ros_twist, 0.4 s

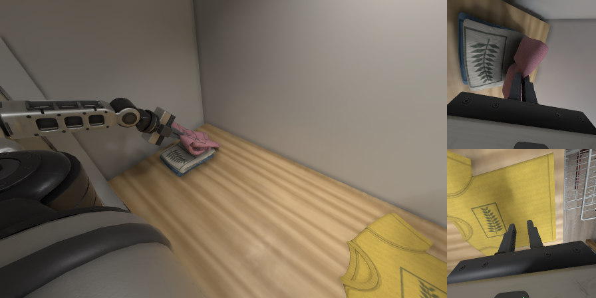R 437 -381 958, 0 0 -100, 2 -100 0, 24. L 376 503 955, 69 1 -72, 72 -5 69, 4. Base. Head 40 40. Camera 105 55 1303, 59 49 -65, 64 -77 0

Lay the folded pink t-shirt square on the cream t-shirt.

right_twist: {linear: {x: 0.000, y: 0.000, z: 0.000}, angular: {x: 0.00, y: 0.00, z: 0.00}}
right_gripper: {position: 0.024}
left_twist: {linear: {x: -0.045, y: 0.002, z: -0.045}, angular: {x: 0.00, y: -0.15, z: 0.00}}
left_gripper: {position: 0.005}
cmd_vel: {linear: {x: 0.000, y: 0.000}, angular: {z: 0.000}}
head: {pan: 0.00, tilt: 0.00}
